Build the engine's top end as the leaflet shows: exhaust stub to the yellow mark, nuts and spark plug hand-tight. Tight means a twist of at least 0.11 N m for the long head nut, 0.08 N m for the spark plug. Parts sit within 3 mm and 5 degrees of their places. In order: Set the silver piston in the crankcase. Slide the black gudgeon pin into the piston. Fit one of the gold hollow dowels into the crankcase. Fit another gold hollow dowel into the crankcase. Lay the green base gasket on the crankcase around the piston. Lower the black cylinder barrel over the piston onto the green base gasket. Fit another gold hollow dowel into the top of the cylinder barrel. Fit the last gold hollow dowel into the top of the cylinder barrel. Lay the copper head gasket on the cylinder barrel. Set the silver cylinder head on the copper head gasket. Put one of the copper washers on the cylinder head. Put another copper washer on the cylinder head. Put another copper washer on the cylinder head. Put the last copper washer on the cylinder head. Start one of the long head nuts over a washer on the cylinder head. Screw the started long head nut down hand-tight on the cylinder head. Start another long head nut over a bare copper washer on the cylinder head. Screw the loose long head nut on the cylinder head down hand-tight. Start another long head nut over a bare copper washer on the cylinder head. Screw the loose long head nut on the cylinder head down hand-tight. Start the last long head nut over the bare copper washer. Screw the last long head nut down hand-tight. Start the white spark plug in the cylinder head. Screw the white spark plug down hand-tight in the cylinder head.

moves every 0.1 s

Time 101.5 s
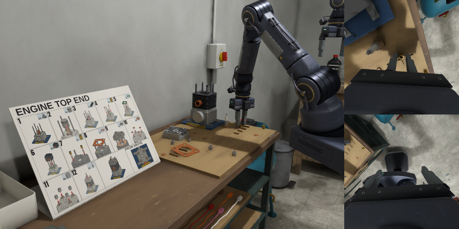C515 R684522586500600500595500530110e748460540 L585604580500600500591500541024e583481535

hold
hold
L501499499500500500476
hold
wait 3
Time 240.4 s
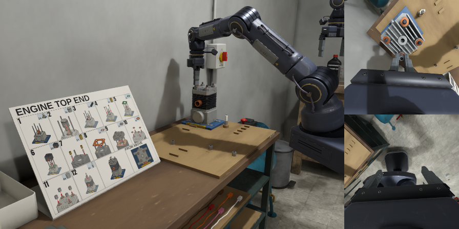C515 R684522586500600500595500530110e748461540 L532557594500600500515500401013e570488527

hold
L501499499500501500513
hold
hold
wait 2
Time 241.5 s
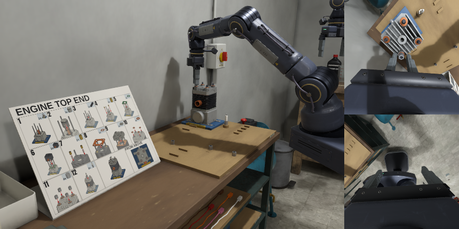C515 R684522586500600500595500530110e748461540 L531554594500600500514500401026e570487527

L497466488500492500500
L493471478500483500500
L488481466500472501500
L484493458500463500500
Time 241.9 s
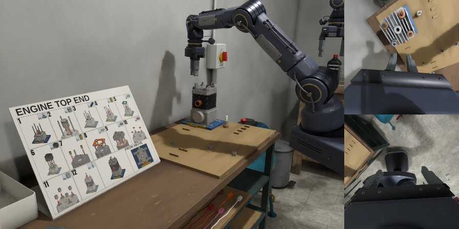C515 R684522586500600500595500530110e748461540 L528545584500600500542500409026e572482521

L483506455500459500500
L484516457500459500500
L485523460500458500500
L487526464500459500500
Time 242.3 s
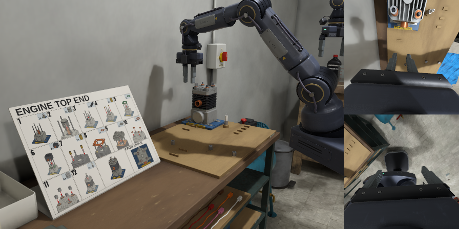C515 R684522586500600500595500530110e748461540 L521552567500600500586500449026e574478512

L487530465500458500500
L487533465500458500500
L487536465500458500500
L487537464500458500500
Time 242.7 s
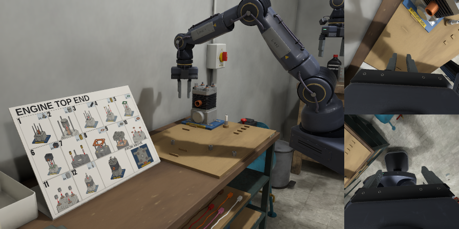C515 R684522586500600500595500530110e748461540 L515566553500600500600500507026e573477508

L488536465500458500500
L488535465500458501500
L487536465500458501500
L487536465500458500500
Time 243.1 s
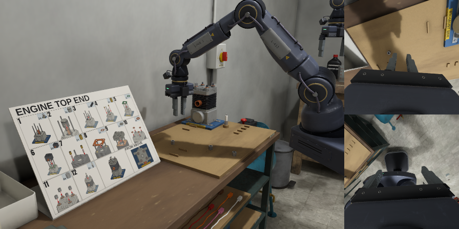C515 R684522586500600500595500530110e748461540 L510582538500600500578500562026e570480508

L487536465500458500500
L488533468500461500500
L491527473500468500500
L494518482500478501500
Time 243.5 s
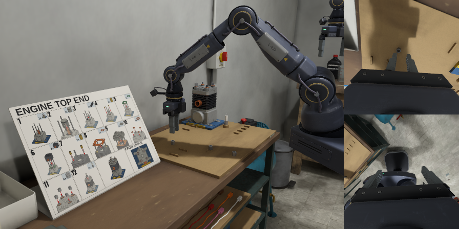C515 R684522586500600500595500530110e748461540 L505595526500600500538500592026e564486508

L498509490500488501500
hold
L501498499
L501498499500500500500
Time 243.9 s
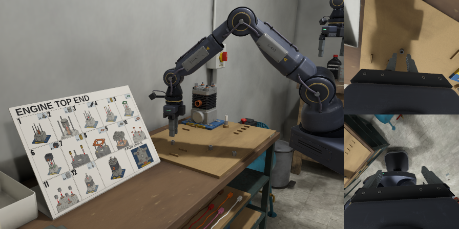C515 R684522586500600500595500530110e748461540 L505596525499600500532500595026e563487508

L500500499
L500508500500501500500
L499517501500502500500
L499521500
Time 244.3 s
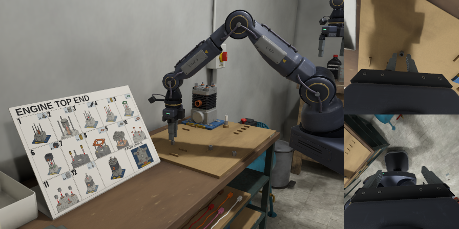C515 R684522586500600500595500530110e748461540 L504601525500600500533500594026e562490509

L500518500
L501510500
L501503500
hold
L501499499500500500474
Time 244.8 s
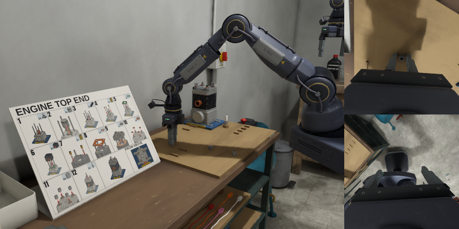C515 R684522586500600500595500530110e748461540 L504605525500600500533500594026e560493510

hold
hold
hold
hold
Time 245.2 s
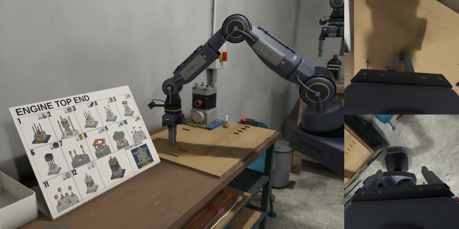C515 R684522586500600500595500530110e748461540 L504605525500600500533500594013e559493510

hold
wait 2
L502485501
L504472504500498500500
L510463512500490500500e516479499
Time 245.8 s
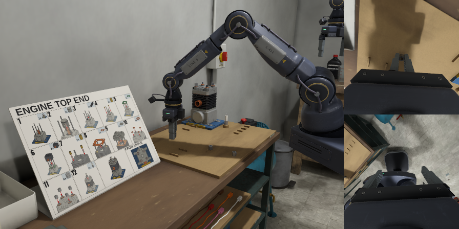C515 R684522586500600500595500530110e748461540 L505598526500600500531500595013e562490510

L517464520499482500500
L520464526500477500500
L520464528500476500500
L521464528500476500500
